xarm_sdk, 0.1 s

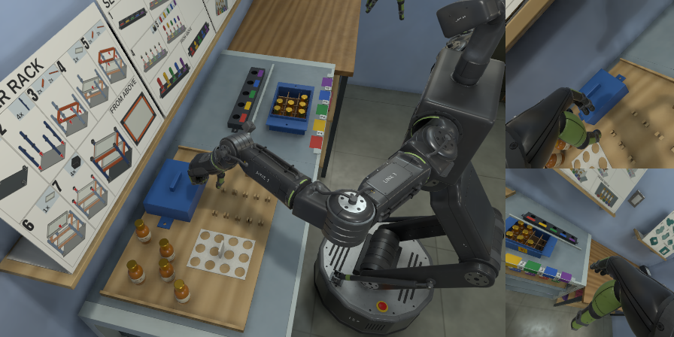R 313 -372 1168, 0 0 -100, 100 0 0, 96, tips 15 -12 123, 21 106 124, 4 106 125, -13 107 122, -28 104 102. L 534 436 975, -1 -2 -100, -100 -6 1, 38, tips 15 -20 125, 24 -73 125, 7 -73 125, -10 -40 66, -22 -39 60. Base. Camera 112 956 1778, 32 -58 -75, -88 -48 0
right.set_servo_cartesian([313.5, -371.9, 1167.8, -180.0, 0.0, 90.0])
right.set_gripper_position(850)
right.move_thumb(14.9, -12.0, 123.1)
right.move_index(21.1, 105.6, 124.2)
right.move_middle(4.0, 106.3, 125.3)
right.move_ring(-12.5, 106.7, 121.6)
right.move_little(-28.1, 104.3, 102.2)
left.set_servo_cartesian([533.8, 436.4, 975.4, 179.4, -1.1, -86.8])
left.set_gripper_position(333)
left.move_thumb(15.3, -20.4, 124.6)
left.move_index(23.9, -73.0, 125.5)
left.move_middle(6.8, -73.0, 125.5)
left.move_ring(-9.8, -40.1, 66.0)
left.move_little(-21.5, -39.2, 59.7)
base.move(0.0, 0.0, 0.0)

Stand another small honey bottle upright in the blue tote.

right.set_servo_cartesian([313.5, -371.8, 1167.7, -180.0, 0.0, 90.0])
left.set_servo_cartesian([539.1, 490.8, 975.4, 179.6, -0.4, -83.8])
left.set_gripper_position(335)
left.move_thumb(15.2, -19.9, 124.5)
left.move_index(23.9, -73.1, 125.5)
left.move_middle(6.8, -73.1, 125.4)
left.move_ring(-9.8, -40.3, 65.4)
left.move_little(-21.4, -39.2, 59.8)
